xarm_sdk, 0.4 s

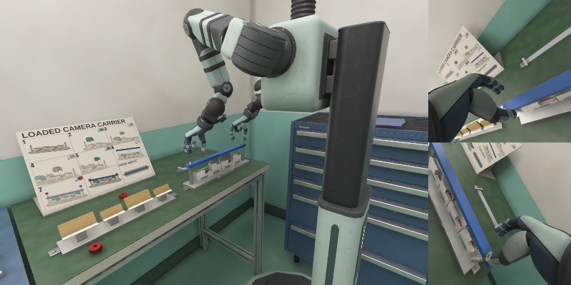R 395 -165 140, 0 0 -100, 94 33 0, 46, tips 13 10 105, 20 69 106, 6 69 105, -8 34 55. L 399 124 141, -1 1 -100, -95 -33 1, 46, tips 13 -10 105, 20 -68 106, 5 -68 105, -8 -34 55. Base. Camera -207 680 391, 65 -72 -25, -75 -67 -4
right.set_servo_cartesian([394.9, -165.3, 140.1, -179.7, 0.0, 109.2])
right.set_gripper_position(490)
right.move_thumb(12.7, 9.5, 104.8)
right.move_index(20.1, 68.5, 105.7)
right.move_middle(5.6, 68.6, 105.5)
right.move_ring(-8.3, 33.8, 55.3)
left.set_servo_cartesian([398.9, 123.9, 141.3, 179.4, 0.8, -71.0])
left.set_gripper_position(483)
left.move_thumb(12.8, -9.8, 104.6)
left.move_index(19.7, -68.2, 105.7)
left.move_middle(5.5, -68.3, 105.3)
left.move_ring(-8.2, -33.7, 55.3)
base.move(0.0, 0.0, 0.0)

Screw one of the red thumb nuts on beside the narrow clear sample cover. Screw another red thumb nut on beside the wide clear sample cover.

right.set_servo_cartesian([395.2, -169.8, 147.2, -180.3, 0.0, 119.8])
right.set_gripper_position(491)
right.move_thumb(12.8, 9.5, 104.8)
right.move_index(20.1, 68.7, 105.7)
right.move_middle(5.6, 68.6, 105.4)
right.move_ring(-8.2, 33.8, 55.4)
left.set_servo_cartesian([399.3, 130.8, 146.6, 179.7, 0.6, -60.6])
left.set_gripper_position(482)
left.move_thumb(13.0, -9.8, 104.6)
left.move_index(19.7, -68.4, 105.7)
left.move_ring(-8.2, -34.0, 54.9)
base.move(0.2, 0.1, 0.0)
